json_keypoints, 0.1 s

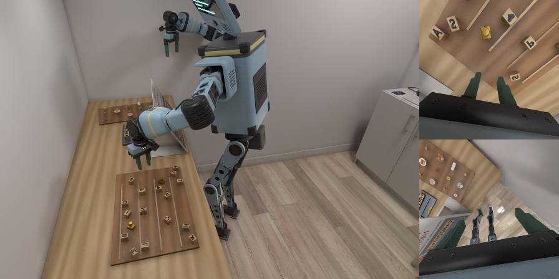R 480 -185 357, 0 0 -100, 0 -100 0, 110. L 209 560 76, 0 0 -100, 38 92 0, 36. Base. Camera -423 1307 849, 32 -77 -56, -92 -40 2
{"right": {"points": [480.1, -184.8, 476.7, 480.1, -119.5, 356.9, 480.3, -249.5, 356.6]}, "left": {"points": [209.5, 560.0, 196.1, 220.1, 586.3, 76.2, 198.8, 534.5, 76.0]}, "base": [0.0, 0.0, 0.000]}

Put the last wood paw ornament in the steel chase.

{"right": {"points": [480.3, -184.7, 476.7, 480.4, -119.6, 356.8, 480.5, -249.6, 356.6]}, "left": {"points": [150.4, 588.8, 196.1, 157.6, 616.7, 76.2, 141.3, 563.1, 75.9]}, "base": [-0.1, 0.1, 0.000]}
